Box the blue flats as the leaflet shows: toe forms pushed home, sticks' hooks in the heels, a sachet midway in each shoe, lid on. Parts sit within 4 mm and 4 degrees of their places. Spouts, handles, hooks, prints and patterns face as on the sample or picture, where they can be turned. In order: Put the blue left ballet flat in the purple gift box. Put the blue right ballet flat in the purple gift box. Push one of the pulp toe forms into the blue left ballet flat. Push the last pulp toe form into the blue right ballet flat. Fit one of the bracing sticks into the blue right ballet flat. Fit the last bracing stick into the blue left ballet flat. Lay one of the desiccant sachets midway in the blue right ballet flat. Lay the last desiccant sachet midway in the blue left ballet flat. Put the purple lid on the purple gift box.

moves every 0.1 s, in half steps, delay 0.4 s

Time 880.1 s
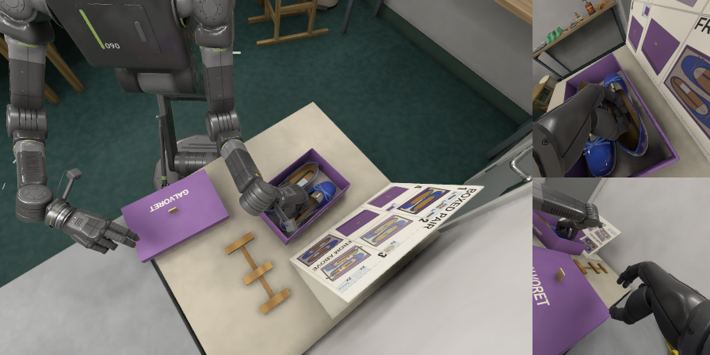C565 R410690292554582479576442470047t515516624i524578625m506578626r490540566l479539559e328677373 L524715319514598485422501437013t515467624i524439626m506439626r490460566l478461560e467688381

hold
Lm500499501
Lm500498501
hold
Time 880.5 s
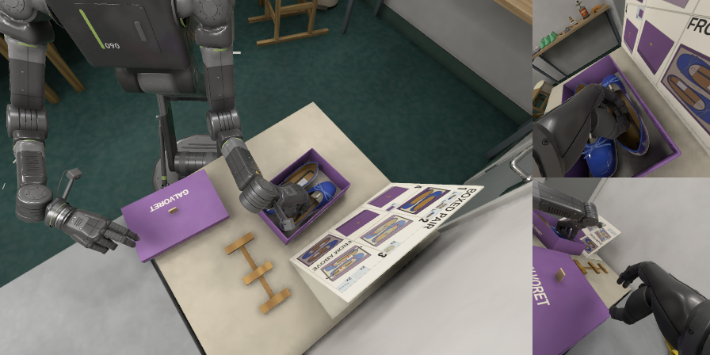C565 R410690292554582478576442470047t515516624i524578625m506578626r490540566l479539559e328677373 L525715319513598484418501442013t515467625i524439626m506440625r490460566l478461560e467689382

Lt500500499
hold
L500500502500504500500
L502498502500508500500
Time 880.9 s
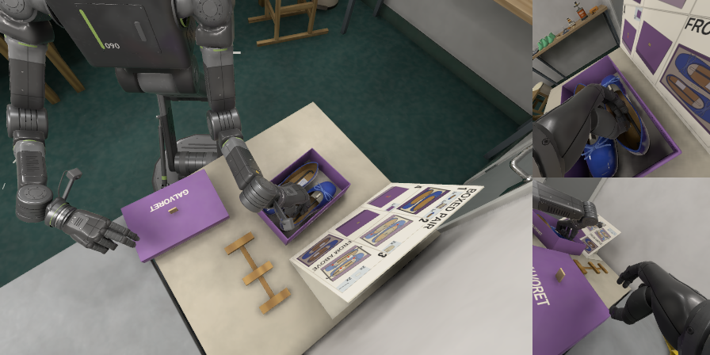C565 R410690292554582478576442470047t515516624i524578625m506578626r490540566l479539559e328677373 L525715319512598484418501443013t515467625i524439626m506440625r490460566l478461560e467689383

L502498500500508498500m500498500
L502498500500508498500
hold
hold
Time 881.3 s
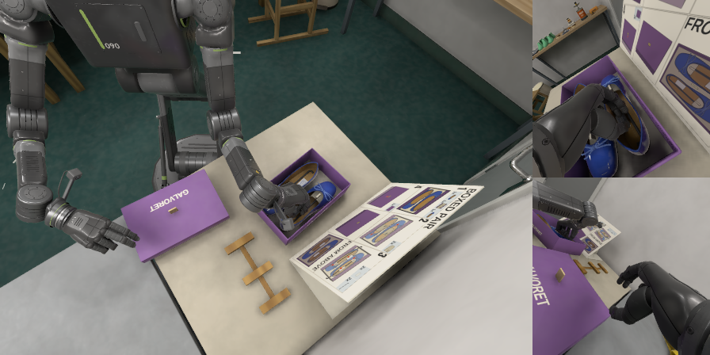C565 R410690292554582478576442470047t515516624i524578625m506578626r490540566l479539559e328677373 L525715319512598484417501444013t515467624i524439626m506440625r490460566l478461560e467689383

Lm500501500
Lt500500501
hold
hold
